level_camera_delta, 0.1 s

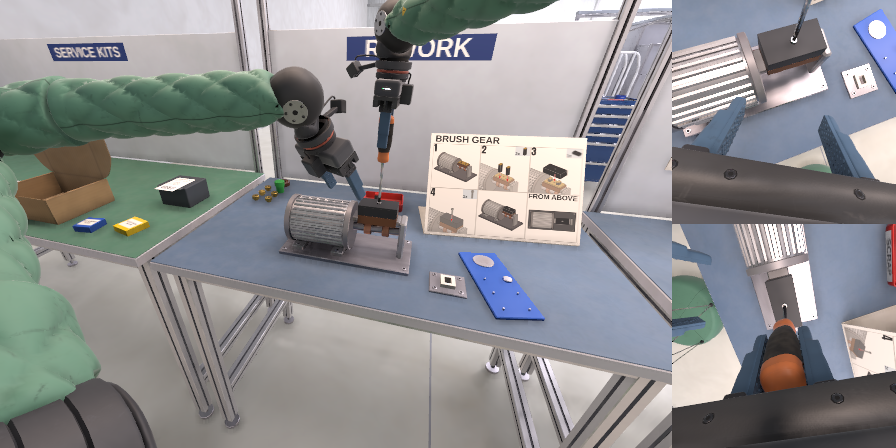R 104 148 645, -5 100 2, 29 0 96, 29. L 18 225 563, 39 85 36, 68 0 -73, 75. Base. Camera 449, 0 49 87, 100 0 0

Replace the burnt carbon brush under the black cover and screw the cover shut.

R500499500500495500471 L506490506511500488495 B500500500
